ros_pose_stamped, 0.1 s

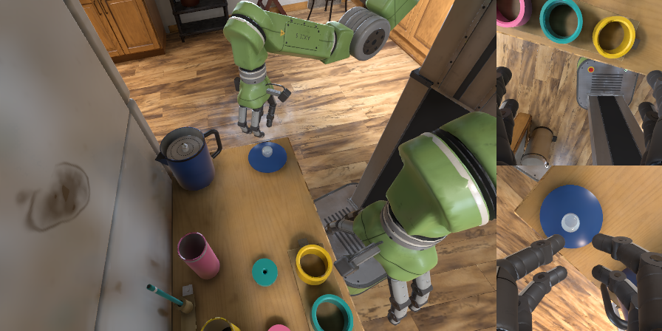R 392 -194 151, -2 4 -100, 83 55 0, 26, tips 18 -21 147, 18 21 146, -18 21 147, -18 -21 147. L 403 219 201, 0 0 -100, 0 -100 0, 126, tips 18 74 147, 18 -74 147, -18 -74 147, -18 74 147. Base. Camera 592 257 630, -19 -57 -80, -90 43 -9
right_pose: {position: {x: 0.3923, y: -0.1936, z: 0.1508}, orientation: {x: -0.472, y: -0.881, z: -0.012, w: 0.017}}
right_gripper: {position: 0.0257}
right_thumb: {thumb_x: 0.0184, thumb_y: -0.0212, thumb_z: 0.1470}
right_index: {index_x: 0.0184, index_y: 0.0206, index_z: 0.1464}
right_middle: {middle_x: -0.0184, middle_y: 0.0210, middle_z: 0.1468}
right_ring: {ring_x: -0.0184, ring_y: -0.0214, ring_z: 0.1467}
left_pose: {position: {x: 0.4027, y: 0.2189, z: 0.2009}, orientation: {x: 1.000, y: 0.000, z: -0.001, w: 0.000}}
left_gripper: {position: 0.1261}
left_thumb: {thumb_x: 0.0184, thumb_y: 0.0740, thumb_z: 0.1466}
left_index: {index_x: 0.0184, index_y: -0.0741, index_z: 0.1465}
left_middle: {middle_x: -0.0184, middle_y: -0.0741, middle_z: 0.1465}
left_ring: {ring_x: -0.0184, ring_y: 0.0741, ring_z: 0.1465}
base: {forward: 0.0000, left: 0.0000, turn_left: 0.000}

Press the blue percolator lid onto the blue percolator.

right_pose: {position: {x: 0.3754, y: -0.1903, z: 0.1095}, orientation: {x: -0.493, y: -0.870, z: -0.003, w: 0.007}}
right_index: {index_x: 0.0184, index_y: 0.0204, index_z: 0.1459}
right_middle: {middle_x: -0.0184, middle_y: 0.0205, middle_z: 0.1464}
right_ring: {ring_x: -0.0184, ring_y: -0.0218, ring_z: 0.1471}
left_pose: {position: {x: 0.4031, y: 0.2186, z: 0.2010}, orientation: {x: 1.000, y: 0.000, z: -0.001, w: 0.000}}
base: {forward: 0.0002, left: 0.0001, turn_left: 0.000}
